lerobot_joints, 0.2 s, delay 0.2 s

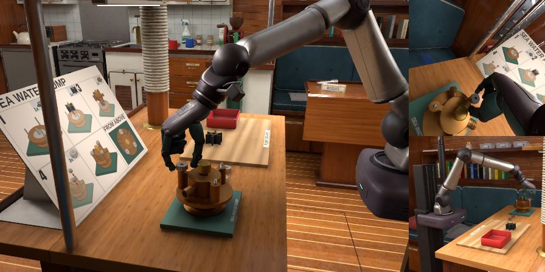R joints -7 33 38 81 -34 39 23, 566 337 114, -2 -1 -100, 85 53 -2, 18, tips 15 23 124, 15 70 125, 6 43 74, -10 40 65, -21 38 59. Torso joints 579. Base. Camera 342 964 432, 25 -90 -36, -96 -27 1
{"j1.pos": -7.2, "j2.pos": 33.0, "j3.pos": 37.6, "j4.pos": 81.1, "j5.pos": -33.9, "j6.pos": 38.7, "j7.pos": 22.5, "grip.pos": 19, "thumb_x.pos": 14.9, "thumb_y.pos": 23.3, "thumb_z.pos": 124.3, "index_x.pos": 15.2, "index_y.pos": 70.1, "index_z.pos": 125.0, "middle_x.pos": 6.1, "middle_y.pos": 43.2, "middle_z.pos": 73.7, "ring_x.pos": -10.2, "ring_y.pos": 40.4, "ring_z.pos": 64.7, "little_x.pos": -21.1, "little_y.pos": 38.4, "little_z.pos": 58.9, "t1.pos": 579.0, "forward.pos": 0.0, "left.pos": 0.0, "turn_left.pos": 0.0}

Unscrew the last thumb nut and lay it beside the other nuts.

{"j1.pos": -34.8, "j2.pos": 35.9, "j3.pos": 13.1, "j4.pos": 70.0, "j5.pos": -46.2, "j6.pos": 66.7, "j7.pos": 84.2, "grip.pos": 20, "thumb_x.pos": 15.1, "thumb_y.pos": 23.3, "thumb_z.pos": 124.4, "index_x.pos": 15.0, "index_y.pos": 69.9, "index_z.pos": 124.9, "middle_x.pos": 5.7, "middle_y.pos": 43.3, "middle_z.pos": 73.7, "ring_x.pos": -10.3, "ring_y.pos": 40.4, "ring_z.pos": 65.4, "little_x.pos": -21.0, "little_y.pos": 39.4, "little_z.pos": 59.6, "t1.pos": 579.0, "forward.pos": 0.0, "left.pos": 0.0, "turn_left.pos": 0.0}
